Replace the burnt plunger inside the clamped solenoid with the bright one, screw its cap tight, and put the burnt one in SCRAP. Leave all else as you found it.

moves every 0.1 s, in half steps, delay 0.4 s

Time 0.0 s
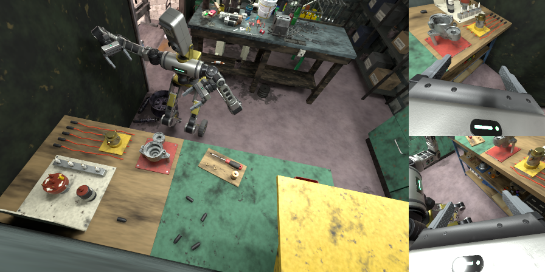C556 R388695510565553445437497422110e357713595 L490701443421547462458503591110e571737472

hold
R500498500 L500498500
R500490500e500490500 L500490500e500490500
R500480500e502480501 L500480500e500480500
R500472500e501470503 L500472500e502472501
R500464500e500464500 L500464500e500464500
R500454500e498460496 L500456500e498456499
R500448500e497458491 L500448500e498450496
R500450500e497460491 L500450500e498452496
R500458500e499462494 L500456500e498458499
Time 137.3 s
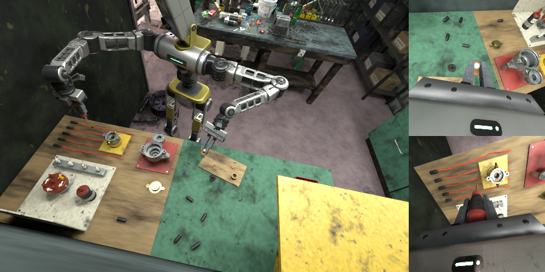C556 R368684401500600500598500481029e371640473 L512696363455566439420500559013e600652429

L391488523500520500500
L391492523500520500500e414504428
L391494523500518500500
L391496523500518500500
L390500525500520500500
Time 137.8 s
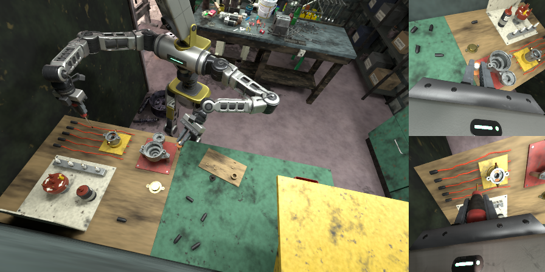C556 R368684401500600500598500481029e371640473 L483691369445565448431500573013e584656406

L390504528499520502500e405506463
L392508529499518502500e399504471
L392512529499518502500e404508479
L393518530500520500500e405512487
L395520531502520501500e405512494
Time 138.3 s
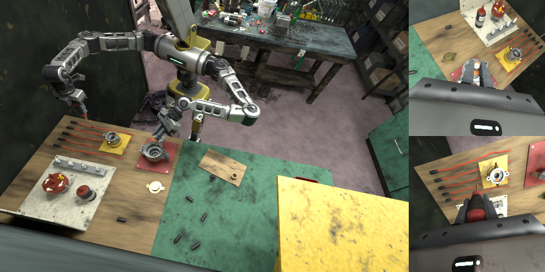C556 R368684401500600500598500481029e371640473 L453690374437566459445500584013e559658389

L397526532502520501500e408516501
L398528533499518502500e409514506
L401532537499518502500
L404538539500520500500
L408538537500518500500
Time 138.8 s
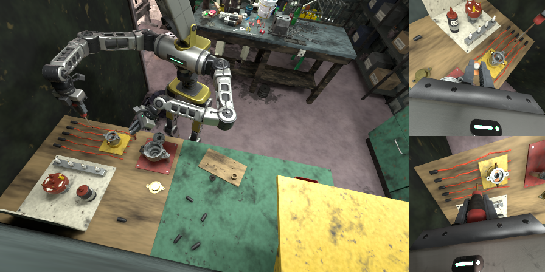C556 R368684401500600500598500481029e371640473 L424693382431566470460500592013e533660384

L417536534499516502500
L439526527499512502500
L461518515500508500500
L482508505
L494502501500502500500
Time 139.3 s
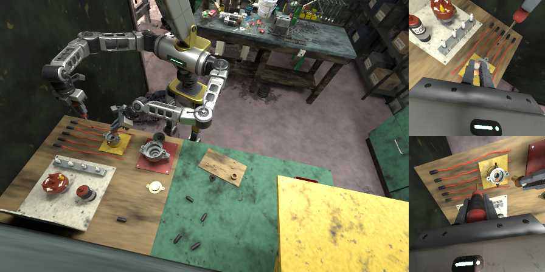C556 R368684401500600500598500481029e371640473 L398702392427566483477500597013e509665388

hold
hold
hold
L503506499
L504512501
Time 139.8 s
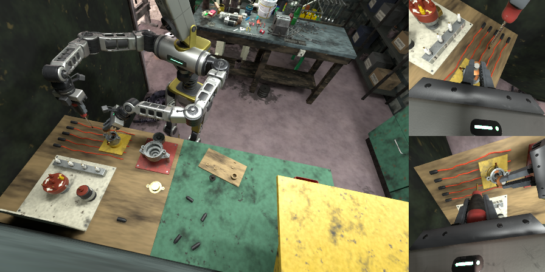C556 R368684401500600500598500481029e371640473 L388707396426566487483500599013e500667392

L504522501
L504528501
L504530501e502508501
L502530501
L502528501
L502528501
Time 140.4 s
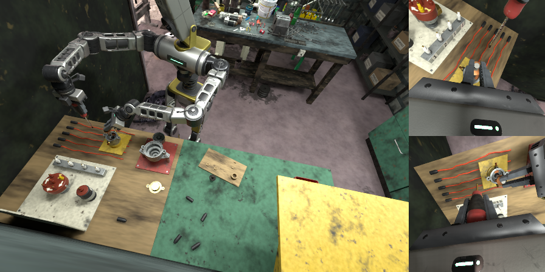C556 R368684401500600500598500481029e371640473 L388709396426566488483500599013e500669392

L500526500
L499530502
L500530500
L500528500
L502520501
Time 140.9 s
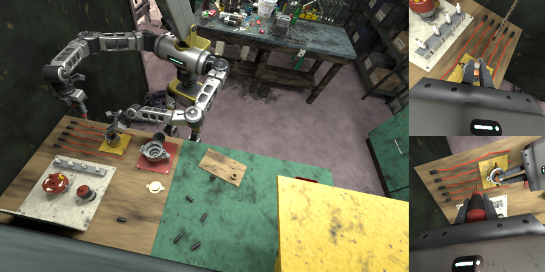C556 R368684401500600500598500481029e371640473 L389717396426566487483500599013e501672393

L502510501
L500504500
L500504500
hold
hold
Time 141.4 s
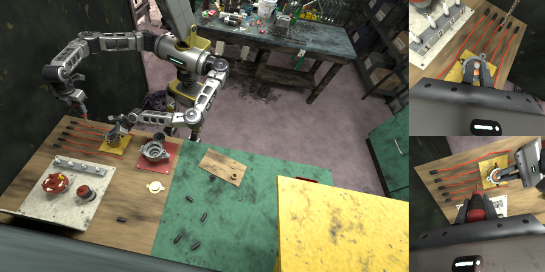C556 R368684401500600500598500481029e371640473 L389724396426566487483500599013e500677394

L500500500500500500521
hold
hold
hold
hold
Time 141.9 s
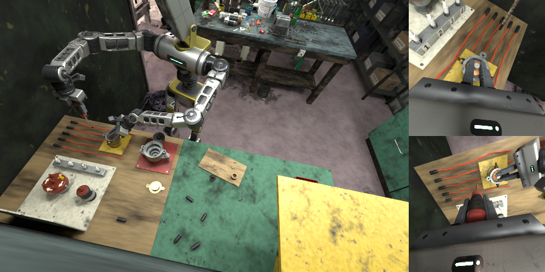C556 R368684401500600500598500481029e371640473 L389725396426566487483500599013e500677394

L506494502
L513486502
L525472495
L535464487500498500528
L543458468
L551460450502498501500
L560462432501498503500e567464472
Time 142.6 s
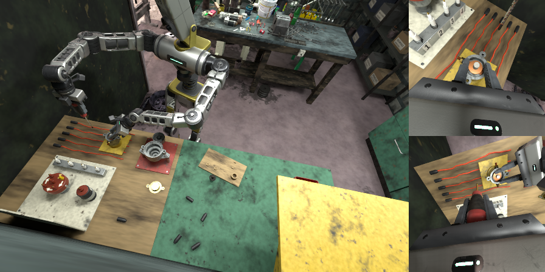C556 R368684401500600500598500481029e371640473 L390724397426566487483500599034e502677394

L567464425499498502500
L574470422499496502500
L577476424
L582484427500496500500
L584488431499496502500
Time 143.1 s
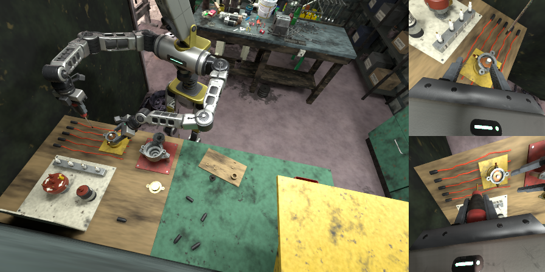C556 R368684401500600500598500481029e371640473 L402714386425565486482500598062e515670387

L587496435499496502500e577488503
L588504436502496501500e577488508
L592512439502496501500
L592522441499496502500
L589532446
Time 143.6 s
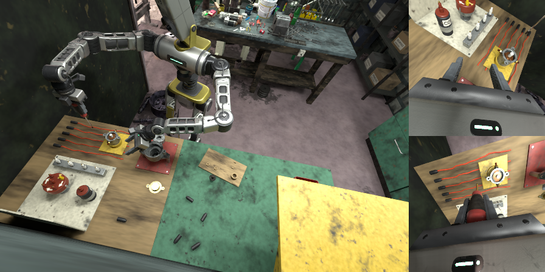C556 R368684401500600500598500481029e371640473 L423708367425564483478500598062e536665384

L587542450499496502500
L583552452
L579560457500496500500
L572566461499496502500
L561566466
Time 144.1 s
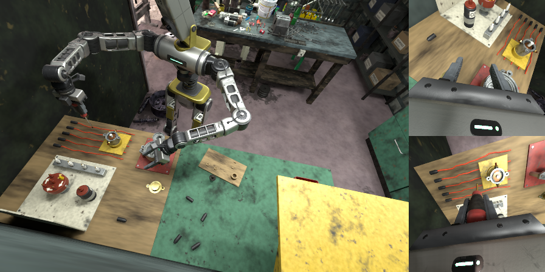C556 R368684401500600500598500481029e371640473 L447712351424563481475500597062e555665388

L546554475500498500500
L527534485
L514518493
hold
hold
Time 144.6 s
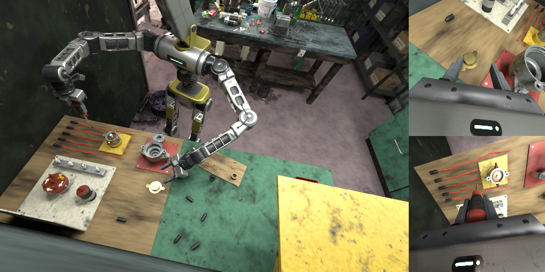C556 R368684401500600500598500481029e371640473 L467728340424561478472500596062e564673394

hold
L492504497
L483510493
L471518490
L461524486
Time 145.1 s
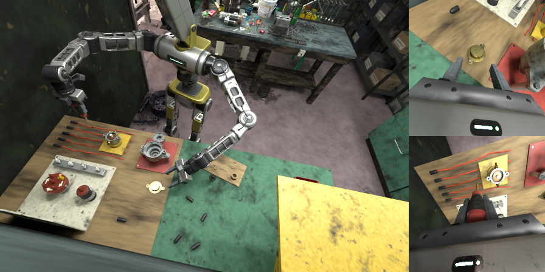C556 R368684401500600500598500481029e371640473 L471732338424562478471500596062e565676395

L457528486
L460528485499498502500
L467526488
L474524492
L478520493
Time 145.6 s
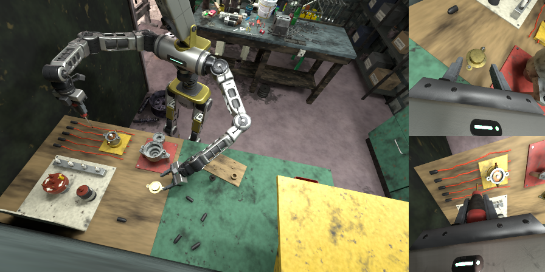C556 R368684401500600500598500481029e371640473 L464737335424562478471500596062e559679393

L482516495
L488512497
L492508497
hold
hold
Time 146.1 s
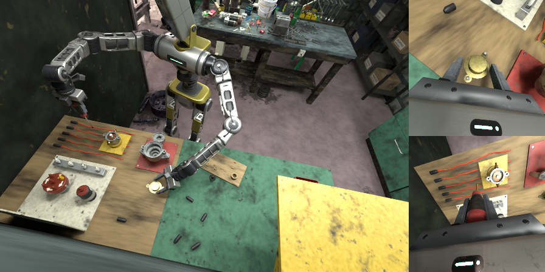C556 R368684401500600500598500481029e371640473 L457743333424561477471500596062e548684392

hold
L500500500500500500460
L500500500500500500460
L500500500500500500460
L500500500500500500490
L500500500500500500490
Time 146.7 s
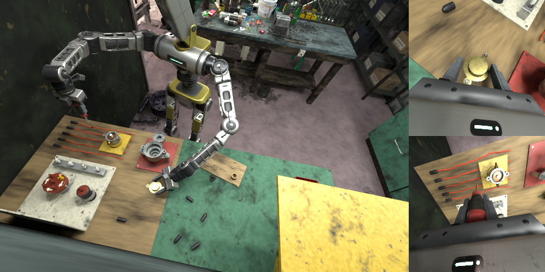C556 R368684401500600500598500481029e371640473 L455744332424561477471500596062e546686392

L500500500500500500490
hold
hold
hold
hold
